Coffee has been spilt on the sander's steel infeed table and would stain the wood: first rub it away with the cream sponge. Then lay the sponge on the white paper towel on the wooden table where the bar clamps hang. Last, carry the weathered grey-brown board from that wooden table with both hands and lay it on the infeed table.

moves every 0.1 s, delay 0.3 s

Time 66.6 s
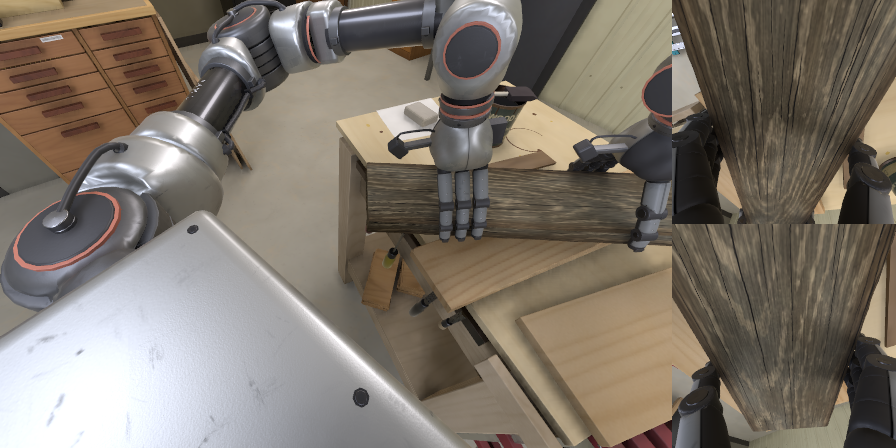C553 R614580327521598501505498600126t500420642i523577644m500577645r477576645e615499244 L549580330521598497505502600126t500579642i523423644m500423645r477424645e469541375

B462464566
B458463569
B454463571
Rt500523507m500485505 B449463573
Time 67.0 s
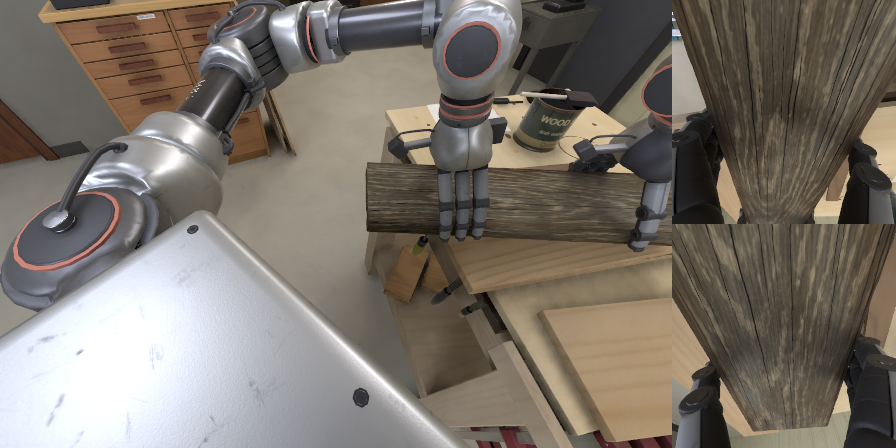C553 R614580327520598501505498600126t500420642i523577644m500577645r477576645e615499244 L549580330521598497505502600126t500579642i523423644m500423645r477424645e470541376

B444464575
B439467577
B436470578
B433472579
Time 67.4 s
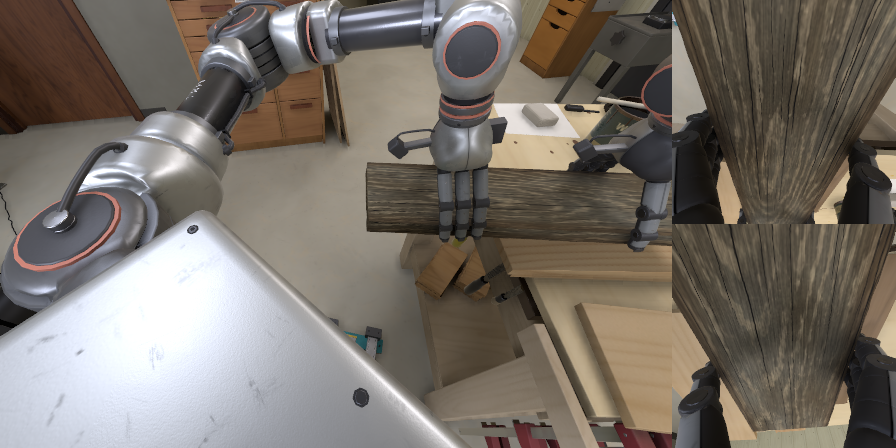C553 R614580327521598500505498600126t500421642i523577644m500577645r477576645e616499245 L549580330521598496505502600126t500579642i523423644m500423645r477424645e472541376

B430475580
B428480580
B426485580
B426489580
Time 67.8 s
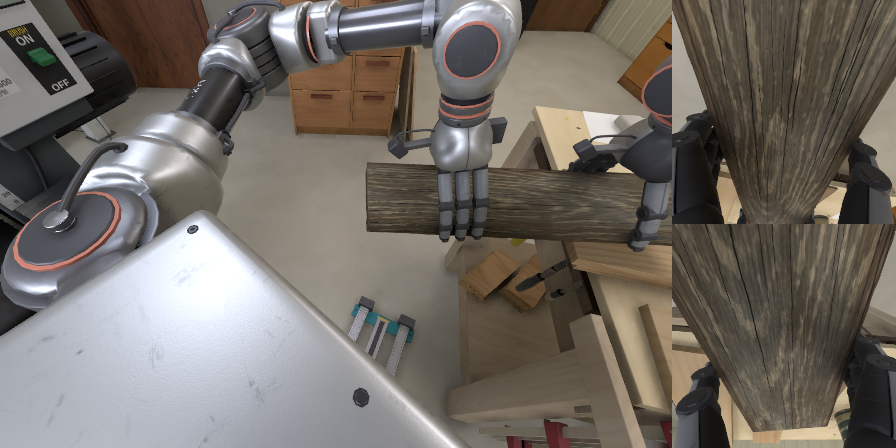C553 R614580327521598501505498600126t500421642i523577644m500577645r477576645e617499244 L549580330521598496505503600126t500579642i523423644m500423645r477424645e473541377

B426493580
B427498579
B429503578
B432506577
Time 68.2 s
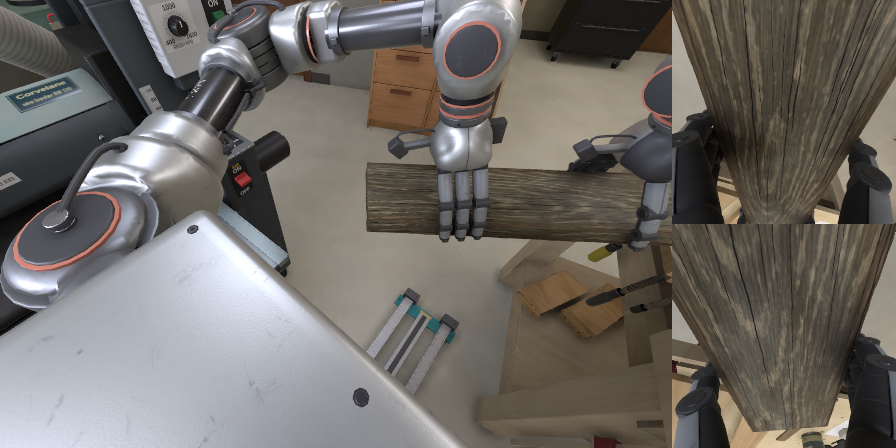C553 R614580327521598501505498600126t500421642i523577644m500577645r477576645e615499245 L549580330521598496505503600126t500579642i523423644m500423645r477424645e467541372

B435510576
B439514573
B442516571
B447518569
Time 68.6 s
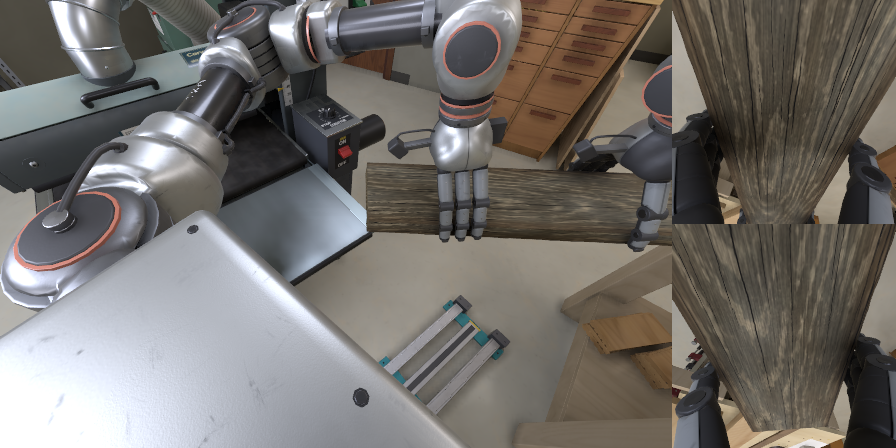C553 R614580327521598501505498600126t500421642i523577644m500577645r477576645e619499243 L549580330521598496505503600126t500579642i523423644m500423645r477424645e474541375

Lt500480507i500506503m500518506r500514505 B452519567
B456520564
B461521560
B465521557
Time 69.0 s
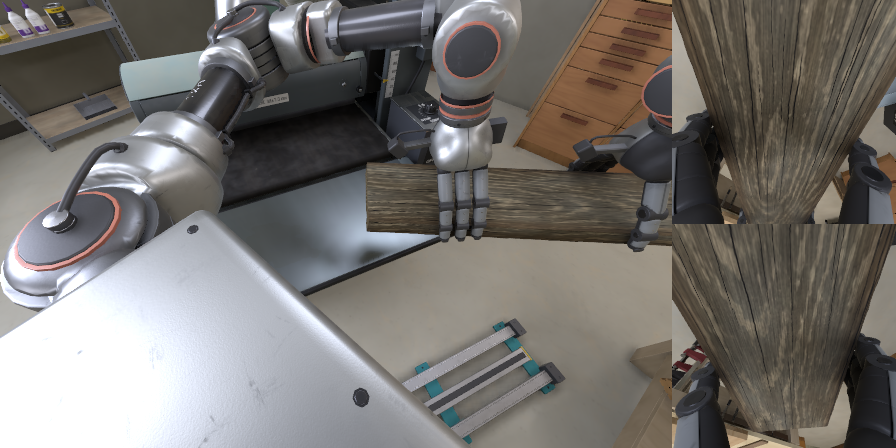C553 R614580327521598501505498600126t500421642i523577644m500577645r477576645e618499243 L549579330521598496505502600126t500579642i523423644m500423645r477424645e473541374

B469520554
B473519551
B477518547
B480516542
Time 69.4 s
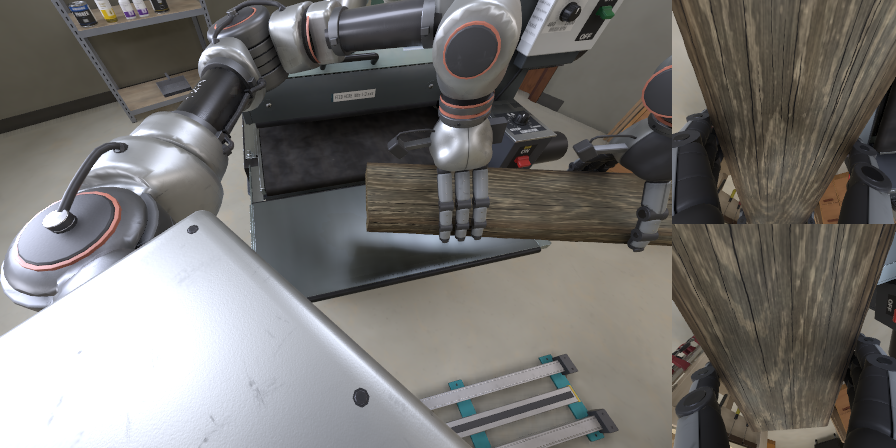C553 R614580327521598501505498600126t500421642i523577644m500577645r477576645e618499243 L549580330521598496505503600126t500579642i523422644m500423645r477424645e472541373

R500498499 B483514538
B487513534
B489512530
B491510525
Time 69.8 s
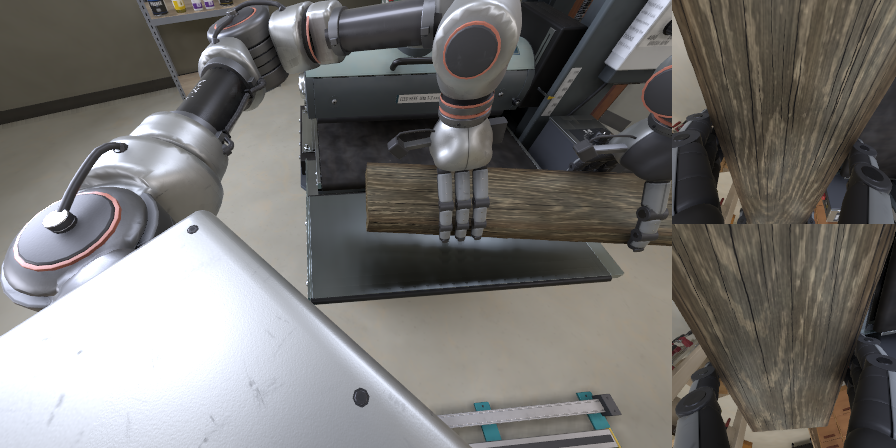C553 R614580327521598501505498600126t500421642i523577644m500577645r477576645e615499245 L549580330521598496505503600126t500579642i523422644m500423645r477424645e467541372

B493508521
B495506516
B496504511
B498502507
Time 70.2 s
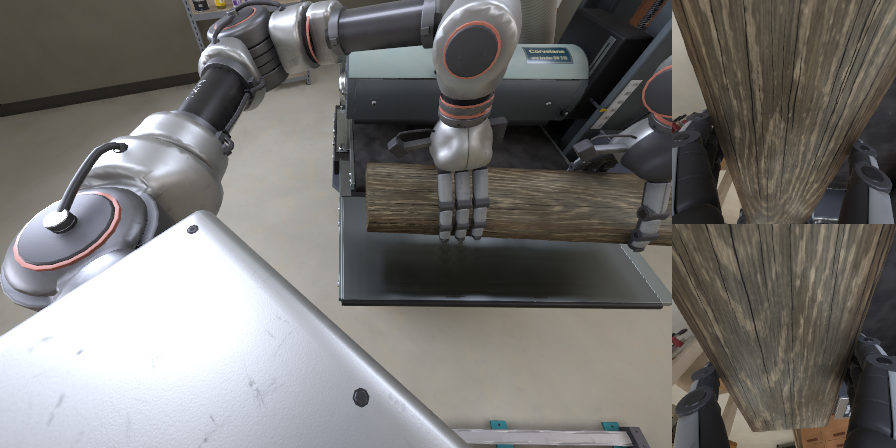C553 R614580327521598501505498600126t500421642i523577644m500577645r477576645e615499244 L549580330521598496505503600126t500579642i523422644m500423645r477424645e467541372

hold
hold
hold
hold
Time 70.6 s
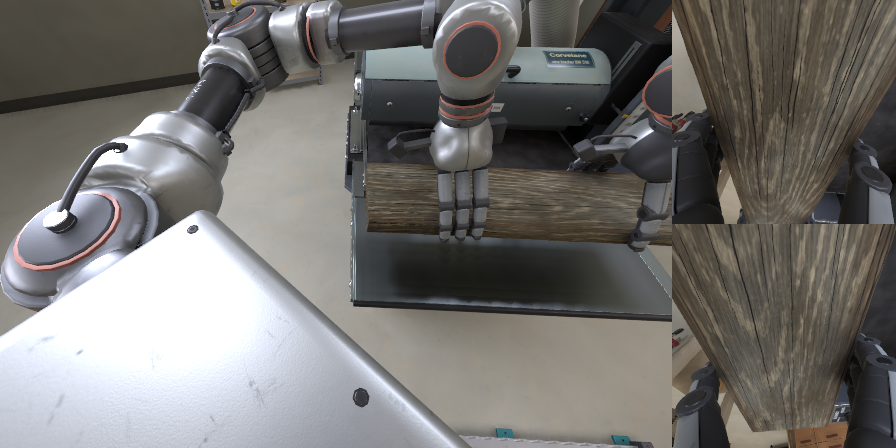C553 R614580327521598501505498600126t500421642i523577644m500577645r477576645e615499245 L549579330521598496505502600126t500579642i523422644m500423645r477424645e467541373

hold
R498498500500499499500
hold
R499498499
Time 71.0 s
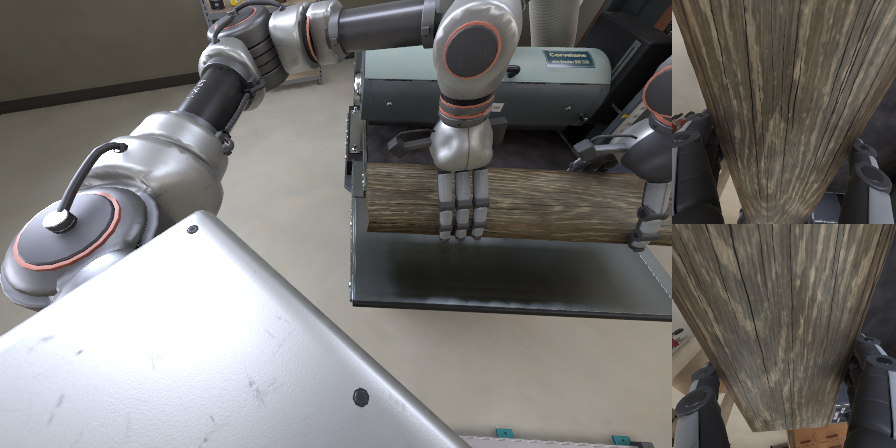C553 R614580327521598501505498600126t500421642i523577644m500577645r477576645e615499245 L549580330521598496505502600126t500579642i523422644m500423645r477424645e467541373

hold
hold
R500506499 L500506499
R500515499 L500515499
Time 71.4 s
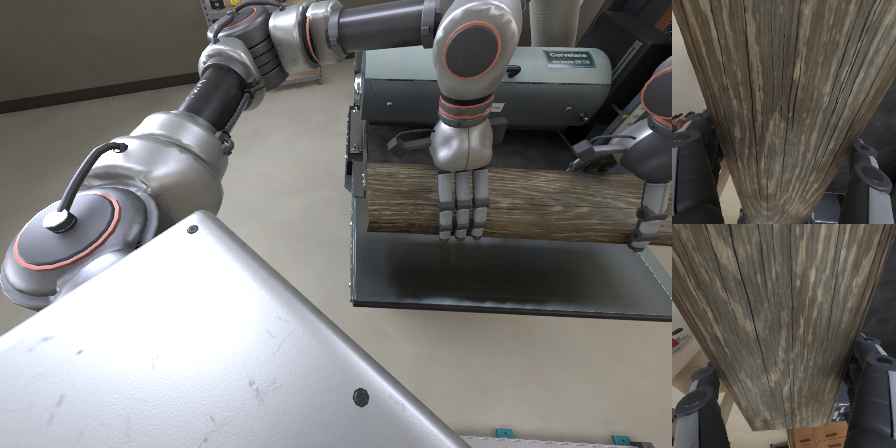C553 R614580327521598501505498600126t500421642i523577644m500577645r477576645e615499245 L549580330521598496506502600126t500579642i523422644m500423645r477424645e467541372

R501525500i500488504m500485505r500486505 L501525500t500481507m500519506r500515505
R502532500 L502533500
R502538499e504516508 L502537499
R502538498e503516509 L502538499
